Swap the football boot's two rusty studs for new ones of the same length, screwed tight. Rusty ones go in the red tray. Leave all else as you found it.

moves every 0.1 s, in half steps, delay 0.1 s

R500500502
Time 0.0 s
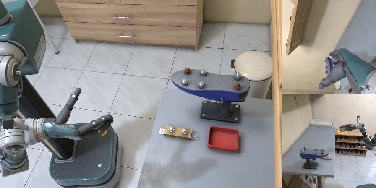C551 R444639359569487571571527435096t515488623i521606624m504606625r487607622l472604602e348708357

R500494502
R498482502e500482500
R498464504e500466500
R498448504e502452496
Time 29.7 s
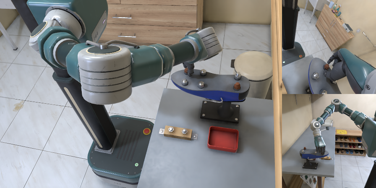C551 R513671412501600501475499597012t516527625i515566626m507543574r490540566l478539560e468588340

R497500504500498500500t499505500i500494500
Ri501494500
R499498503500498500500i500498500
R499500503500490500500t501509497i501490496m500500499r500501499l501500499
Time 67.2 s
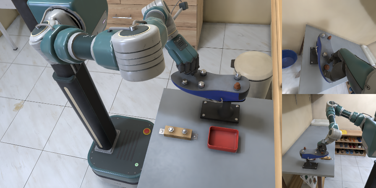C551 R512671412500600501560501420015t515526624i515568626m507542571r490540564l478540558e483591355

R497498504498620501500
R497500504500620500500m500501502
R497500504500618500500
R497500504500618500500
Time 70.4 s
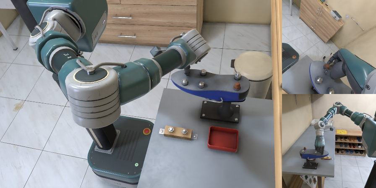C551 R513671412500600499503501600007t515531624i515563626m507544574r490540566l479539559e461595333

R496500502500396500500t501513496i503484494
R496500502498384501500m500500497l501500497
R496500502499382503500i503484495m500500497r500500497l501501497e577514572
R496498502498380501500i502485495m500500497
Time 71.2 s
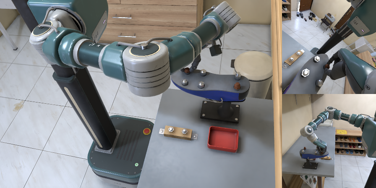C551 R512671413500600500400500508005t515533624i515561625m507544567r491540559l479539554e486603354

R497498499498382501500e525456564
R497498499497382499500m500500497l500501498
R497500499498382501500t502513496m500501498r499501499l500501499
R497500499500382500500e501476518
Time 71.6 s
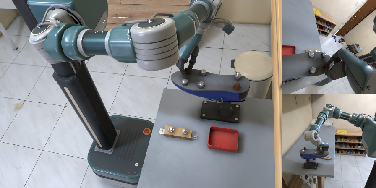C551 R512671413500600500426500432005t514532624i516560625m507544564r491541557l479541552e491597366

R500498500500382500500
R500498500500382500500r500502499l500501499
R500500500498382501500
R500500500497382499500
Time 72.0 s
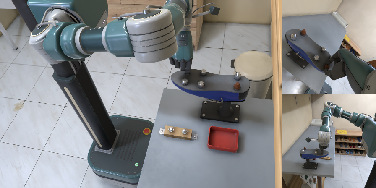C551 R512671412500600500499500400005t515532624i516560625m507545563r490542556l478542551e490592367

R500498500499382498500e463472452
R500498500500382500500e453486430
R500500500500382500500
R500500500500382500500
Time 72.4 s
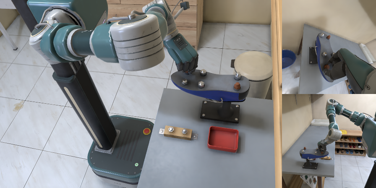C551 R512671412500600499572500431006t516531624i516559625m507545563r490543556l478542550e483588358

R501500502500382500500
R499500503501382502500
R499500503501386502500e408504422
R499500503502404499500
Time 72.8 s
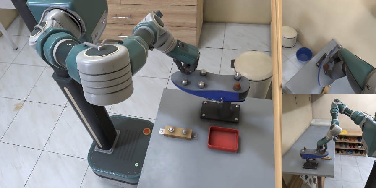C551 R513671412499600499600501505005t516532624i516560625m507545563r490543556l478542550e468588340

R499500503502428499500
R499500503503460501500
Re487506489
hold
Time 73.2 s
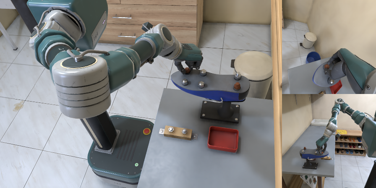C551 R513671412500600499588501547005t516532624i516560625m507545563r490543556l478542550e458587334

hold
Rt500510497i502490497
Rt500503499i501496499
Rt500499500i500501500
R498498501500506500500t500499500
R498500501500524500500t500498500i499502500
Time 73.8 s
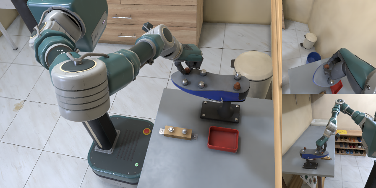C551 R513671412500600500589500546007t516531624i516562626m507545563r490543556l478542550e457588333

R499500503500550500500t500498500i500502500
R497500504500580500500t500495500i500505500m500500502r500499501l500499501
R499498503499604498500t499496500m500501504r500499502l501497503e576500557
R497498504499616498500m499498507r500498506l500499504
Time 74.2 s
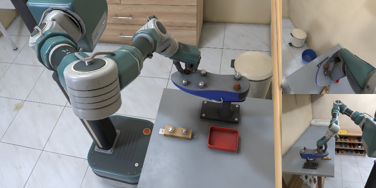C551 R512671412499600500600501508012t516528624i516565626m507545564r490543556l478541551e462591335

R498498505499618498500m499500506r500499504l501498504
R499500503497618499500r500499507l500499505e583506591
R498500501498618501500m500500502
R497500504498618501500m500500502r500499504l500500503e556492586
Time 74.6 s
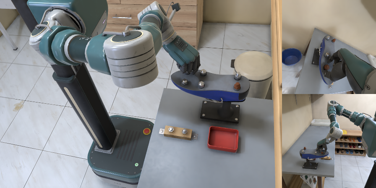C551 R513671412500600500575500433015t515526624i516568626m506545571r490541563l478539557e480591351

R496500505498620501500m500500502
R497498504498620501500m500500502r500500501l501500502
R497500504500620500500
R498500501500618500500
